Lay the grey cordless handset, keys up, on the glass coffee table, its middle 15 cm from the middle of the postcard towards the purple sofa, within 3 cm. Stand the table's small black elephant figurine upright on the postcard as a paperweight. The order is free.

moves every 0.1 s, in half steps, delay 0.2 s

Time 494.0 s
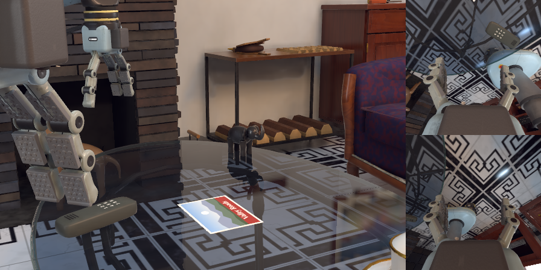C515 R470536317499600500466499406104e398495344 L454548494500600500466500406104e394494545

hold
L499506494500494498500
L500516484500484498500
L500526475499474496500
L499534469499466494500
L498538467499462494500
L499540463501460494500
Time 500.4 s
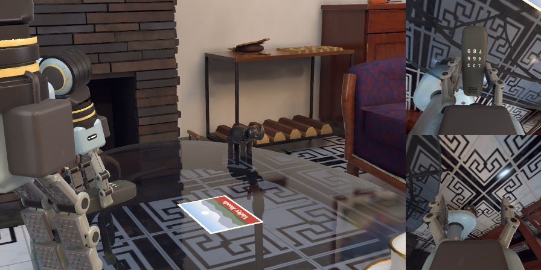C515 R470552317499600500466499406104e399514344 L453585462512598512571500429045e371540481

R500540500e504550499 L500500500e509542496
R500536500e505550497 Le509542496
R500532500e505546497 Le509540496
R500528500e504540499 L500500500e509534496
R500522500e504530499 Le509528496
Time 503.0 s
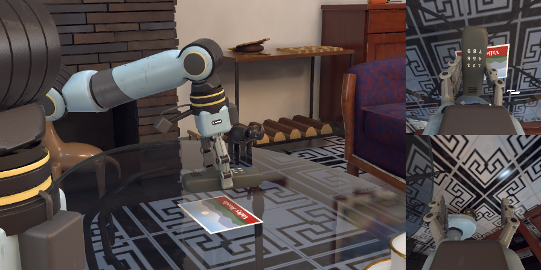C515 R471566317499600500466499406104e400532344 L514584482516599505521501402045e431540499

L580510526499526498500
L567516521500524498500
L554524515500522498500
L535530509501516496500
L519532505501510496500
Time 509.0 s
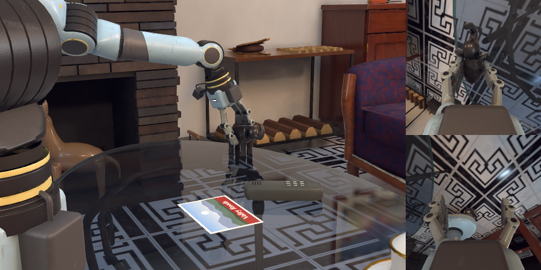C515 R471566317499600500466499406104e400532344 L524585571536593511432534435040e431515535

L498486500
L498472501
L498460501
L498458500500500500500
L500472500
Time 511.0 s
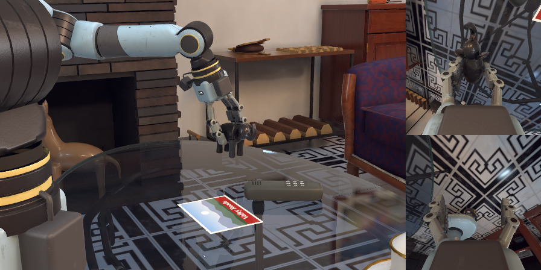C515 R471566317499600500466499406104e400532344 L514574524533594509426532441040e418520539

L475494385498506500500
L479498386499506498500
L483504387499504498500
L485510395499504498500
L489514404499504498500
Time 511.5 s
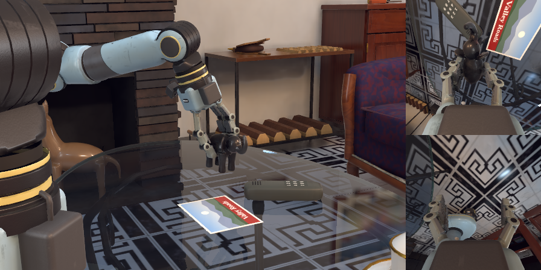C515 R471566317499600500466499406104e400532344 L509574498535593507424533444040e417533527

L491520420499504496500
L494526433
L495532455499502498500
L496534474
L497530489
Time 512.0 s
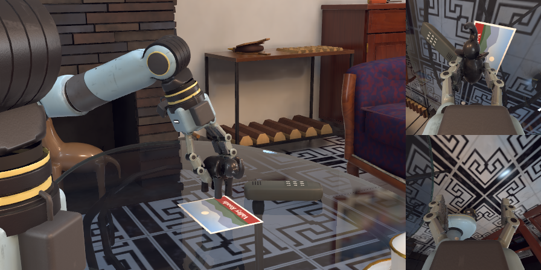C515 R471566317499600500466499406104e400532344 L506580476537593505423534446040e415547504

L499524496
L500512500
hold
hold
hold
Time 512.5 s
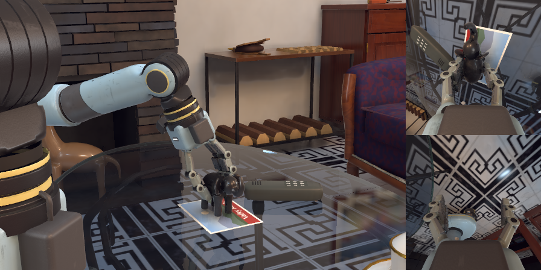C515 R471566317499600500466499406104e400532344 L506586474537593505423534446040e412549499

hold
L500500500
L500502500
L500504500
L498506500
L500498500
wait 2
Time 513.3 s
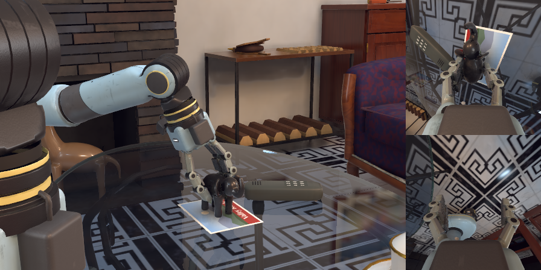C515 R470566317499600500466499406104e400532344 L506587474538592505423534446040e412549499

L498498500
hold
hold
L498498501500500500530
hold
L500496500
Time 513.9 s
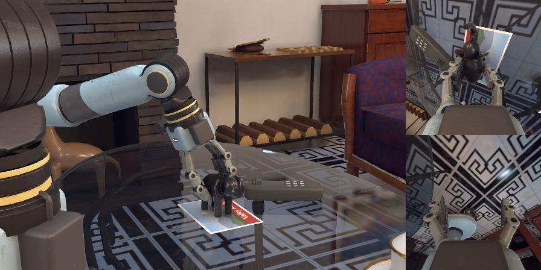C515 R471566317499600500466499406104e400532344 L506586474537593505423534446040e412549499

L500492500
L494480501
L486466499
L480452499
L474444498500500498534
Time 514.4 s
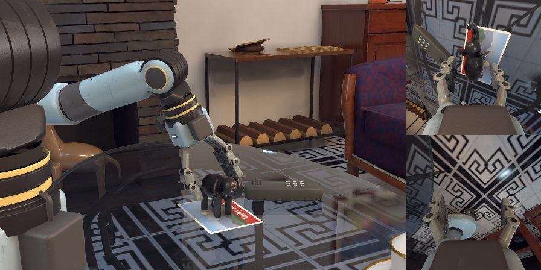C515 R471566317499600500466499406104e400532344 L505583474537593505423534446070e412549500

L464436497501500496500
L453432499500500492500
L446432501499500487500
L443438505499500485500
L447444506499500487500
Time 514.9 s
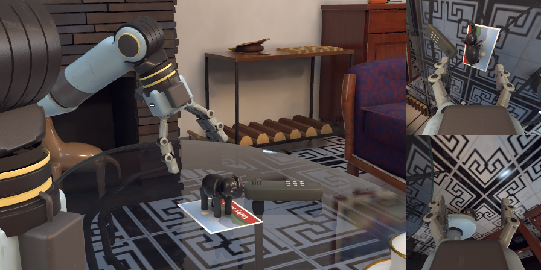C515 R471566317499600500466499406104e400532344 L495566473543590505425539446103e408548507

L455454505500500490500
L472472503
hold
hold
hold
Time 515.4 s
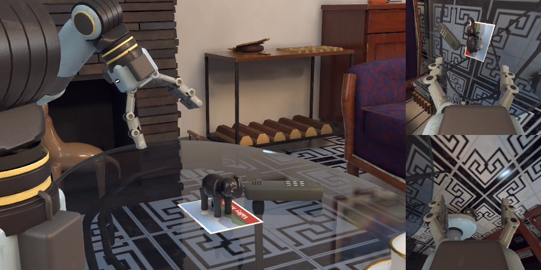C515 R470566317499600500466499406104e400532344 L486557474550586505428545446104e403546514

hold
hold
hold
hold
hold
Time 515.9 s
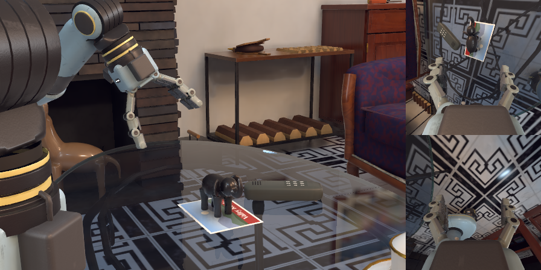C515 R470566317499600500466499406104e400532344 L486557474550587505428544446104e403546514

hold
hold
hold
hold
hold
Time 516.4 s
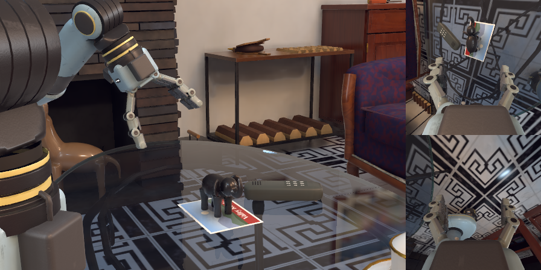C515 R470566317499600500466499406104e400532344 L486557474550587505428544446104e403546514

done
